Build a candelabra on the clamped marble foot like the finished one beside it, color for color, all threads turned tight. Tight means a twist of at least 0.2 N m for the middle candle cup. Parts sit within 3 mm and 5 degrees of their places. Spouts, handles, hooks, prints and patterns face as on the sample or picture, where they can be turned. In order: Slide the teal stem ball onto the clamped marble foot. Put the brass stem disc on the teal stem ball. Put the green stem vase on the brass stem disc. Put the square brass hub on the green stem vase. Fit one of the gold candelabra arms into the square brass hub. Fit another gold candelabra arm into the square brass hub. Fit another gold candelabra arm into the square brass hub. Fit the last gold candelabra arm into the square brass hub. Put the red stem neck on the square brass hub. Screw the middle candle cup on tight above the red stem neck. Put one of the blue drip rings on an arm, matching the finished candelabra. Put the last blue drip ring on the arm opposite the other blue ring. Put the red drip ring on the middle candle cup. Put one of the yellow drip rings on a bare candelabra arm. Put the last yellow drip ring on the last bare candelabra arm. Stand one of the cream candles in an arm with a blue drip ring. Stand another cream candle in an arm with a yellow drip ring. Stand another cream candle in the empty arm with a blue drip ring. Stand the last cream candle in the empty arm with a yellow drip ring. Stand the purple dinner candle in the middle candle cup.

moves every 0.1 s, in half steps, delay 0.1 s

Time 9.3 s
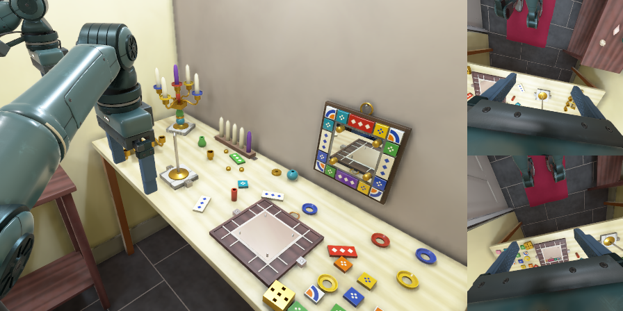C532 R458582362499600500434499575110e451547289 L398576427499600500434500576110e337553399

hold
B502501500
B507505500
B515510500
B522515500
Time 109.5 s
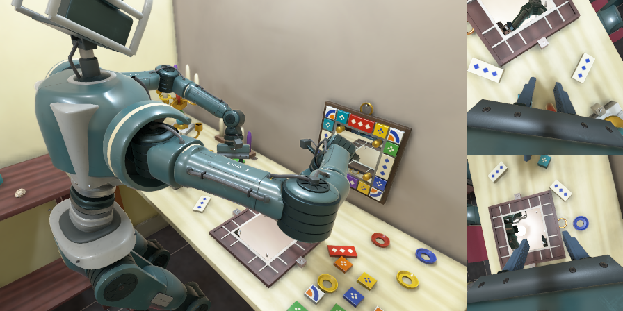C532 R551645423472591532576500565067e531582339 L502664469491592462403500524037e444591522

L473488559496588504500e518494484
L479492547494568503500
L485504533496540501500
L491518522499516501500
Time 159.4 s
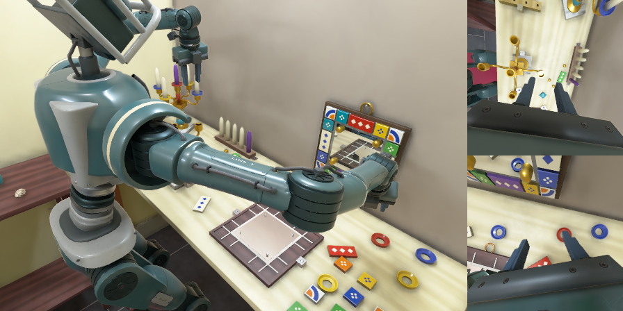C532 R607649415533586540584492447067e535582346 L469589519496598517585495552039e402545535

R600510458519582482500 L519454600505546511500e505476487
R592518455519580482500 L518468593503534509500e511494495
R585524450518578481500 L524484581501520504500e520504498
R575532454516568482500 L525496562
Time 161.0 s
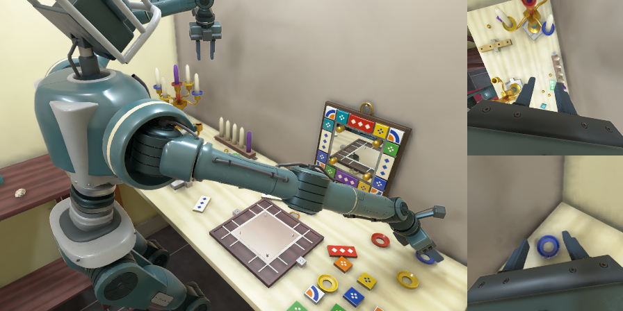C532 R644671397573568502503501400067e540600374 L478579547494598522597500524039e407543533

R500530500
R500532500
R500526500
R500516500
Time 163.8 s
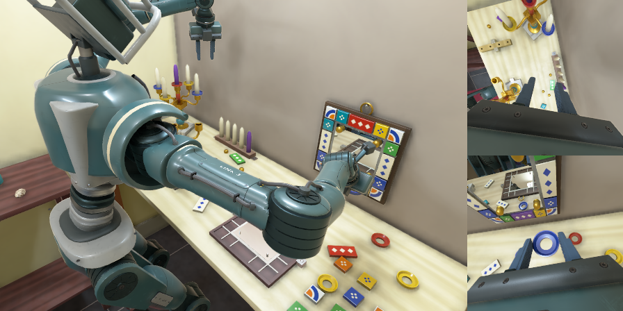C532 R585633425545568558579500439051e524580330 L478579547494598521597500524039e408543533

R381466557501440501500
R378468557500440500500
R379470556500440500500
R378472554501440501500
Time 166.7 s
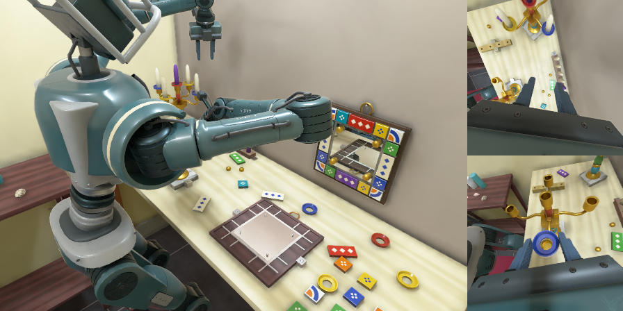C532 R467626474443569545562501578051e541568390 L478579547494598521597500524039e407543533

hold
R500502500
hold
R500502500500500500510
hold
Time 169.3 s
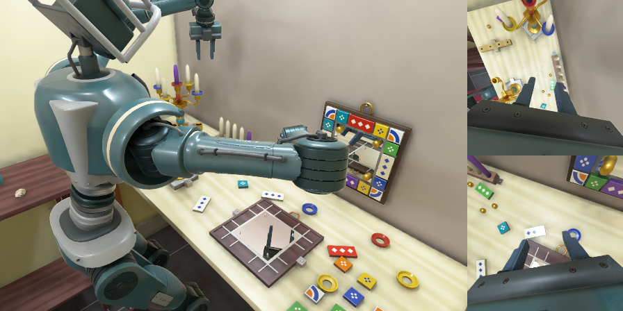C532 R555649451515589544594501467067e539573358 L478579547494597522597500524039e407543533

R573580481494526503500
R554580488497512500500
R530564494499504499500
R510544499
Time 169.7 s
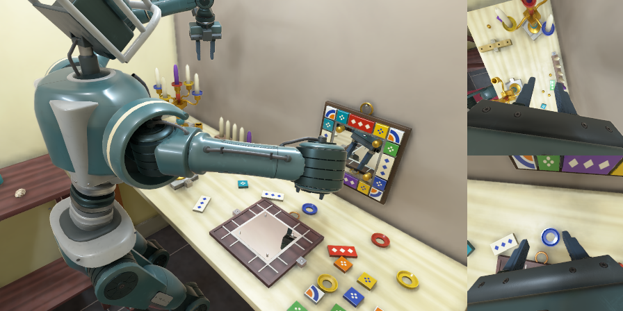C532 R570666447520591537587500451067e541580364 L478579547494598522597500524039e407543533

R500526500e504504513
R499514499
hold
hold
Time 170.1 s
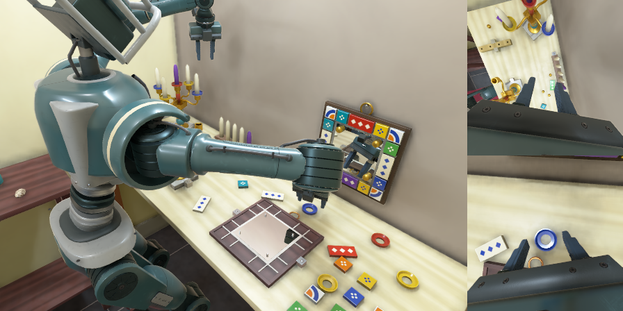C532 R570671447521591537587500451067e541580365 L478579547494598521597500524039e407543533

R500500500
hold
R500504503
R498516504
R498528504501500501500
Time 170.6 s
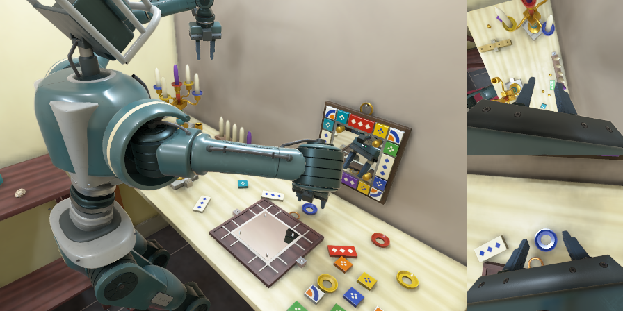C532 R570673447521591537587500451067e542581366 L478579547495598522597500524039e407543533

R500532503
R500526503
R499516501
hold
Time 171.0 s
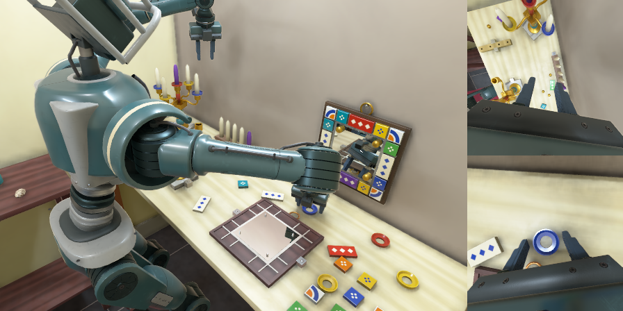C532 R570678448520590537587501451067e542584368 L478579547494598521597500524039e407543533

hold
R501500499500500500481
hold
hold
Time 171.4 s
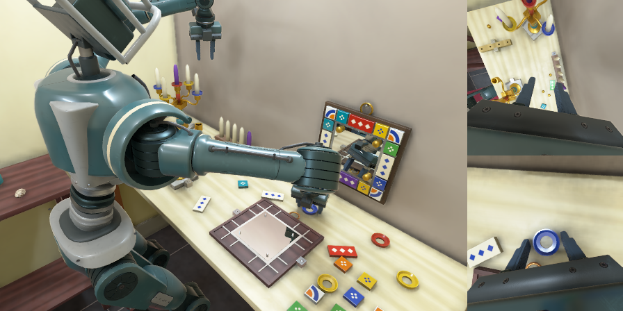C532 R570678448520590538587501451052e542584368 L478579547494598521597500524039e407543533

hold
hold
hold
R500486500
R499466501e496498479
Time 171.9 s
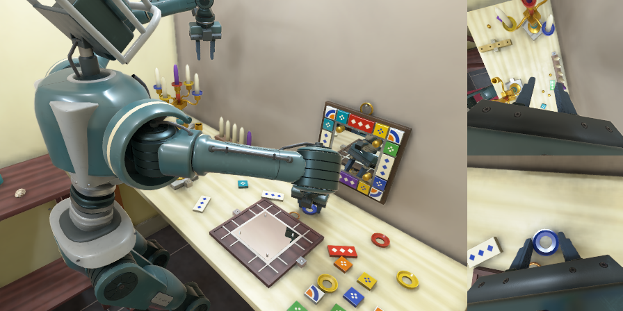C532 R570677447520591537587501451050e542584368 L478579547494598521597500524039e407543533

R493436507500498500500
R484412515500496500500
R471396533500490500500
R459394550500484500500
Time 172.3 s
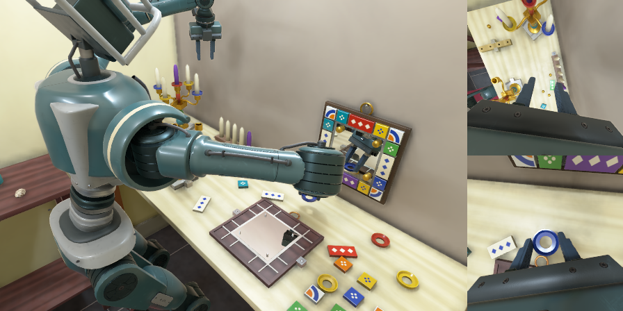C532 R567660451519590538589501455050e541579363 L478579547494598521597500524039e408543533

R450400563501476501500e503462524
R440408573503470500500e504460537
R431420578503468500500
R423430578503466500500
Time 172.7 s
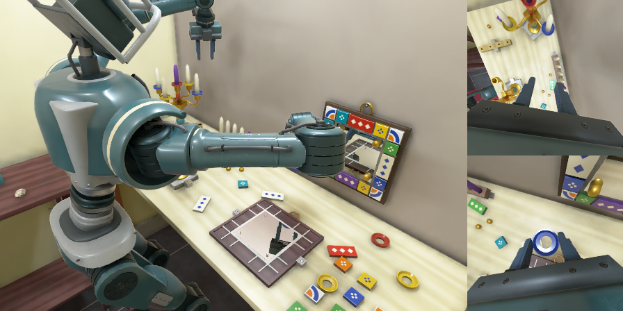C532 R554639466510590543597501474050e542571370 L478579547494597522597500524039e407543533

R417436575503466500500
R409442572503464500500
R402446568501464499500e495470565
R396450565501464499500
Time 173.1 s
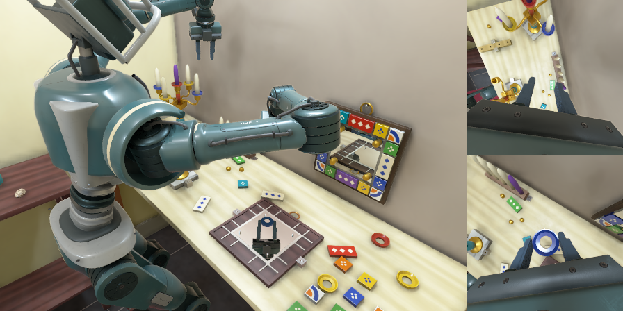C532 R534626482499589545600501501050e541565383 L478579547494597522597500524039e407543533

R391458559500464500500
R386464554501462501500
R382468550501462501500
R381472543500462500500
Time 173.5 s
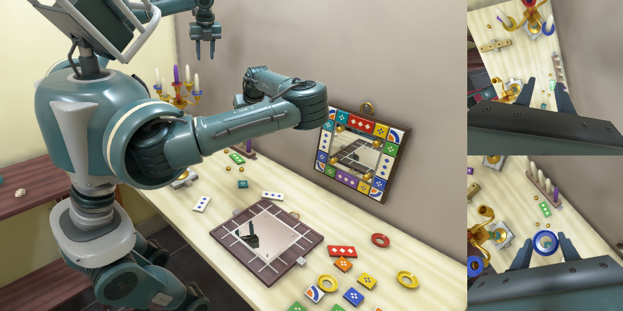C532 R509618494486589543596501529050e539562398 L478579547494597522597500524039e407543533

R379476537500462500500e472482573
R376482531500462500500
R373486526499462499500
R372492519499460499500
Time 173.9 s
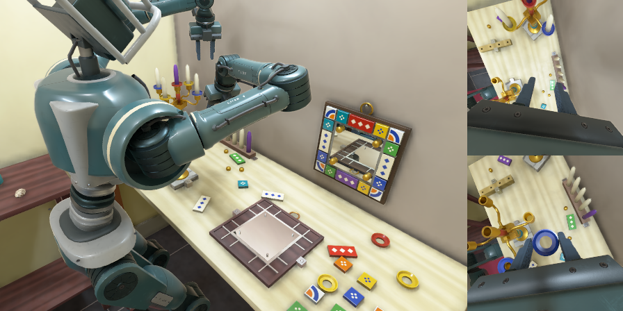C532 R482614501475590537584500555050e532559415 L478579547494598521597500524039e407543533

R369498516497460500500
R371504514497464500500
R375508521499472499500
R380510530500482500500
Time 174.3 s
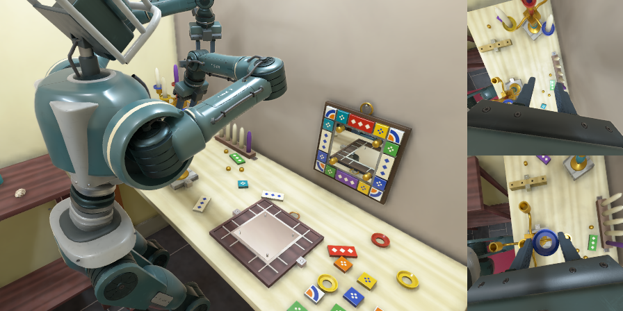C532 R453614505467590527566501575050e520559432 L478579547494597522597500524039e407543533

R391516536500490500500
R407522538
R442528529
R473530515
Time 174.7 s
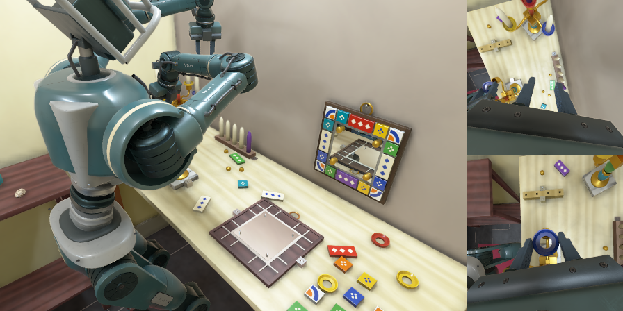C532 R433619512466591525562501578050e505562445 L477579547495598521597500524039e407543533

R493524504
R501512501
R501506501
hold
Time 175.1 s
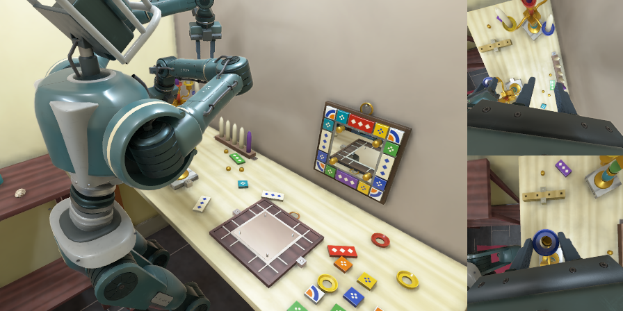C532 R432622513466590526562501578050e504563446 L478579547494598521597500524039e407543533

hold
hold
R503512500
R504524502
R503526500
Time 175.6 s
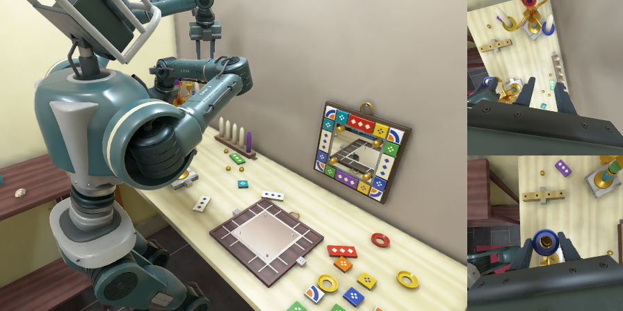C532 R433624513466591526563501578050e504565446 L478579547494598521597500524039e407543533

R500520500e499502501
hold
hold
hold
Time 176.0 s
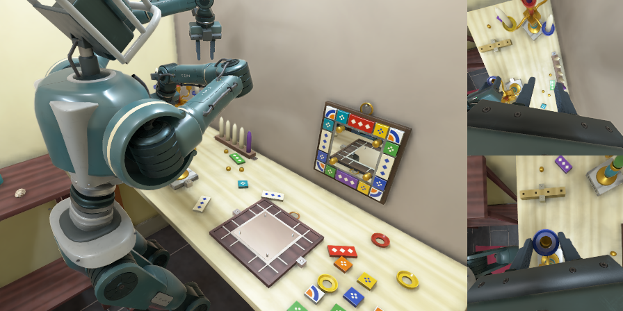C532 R433628513466590526563501578050e504565446 L478579547494598521597500524039e407543533

R500502500
R500502500500500500511
hold
hold
hold
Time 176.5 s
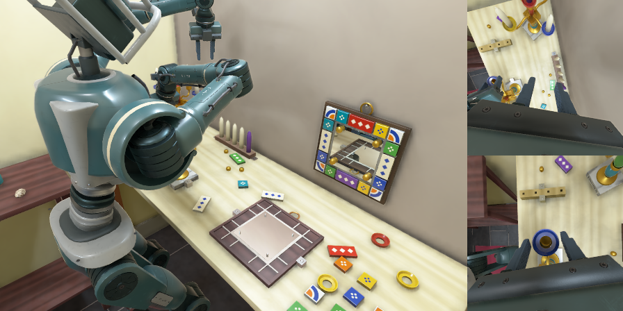C532 R433628513466590526563501578061e504565446 L478579547494598521597500524039e407543533

R500498500
R503488497
R510474493
R527454482
R548442469499502501500
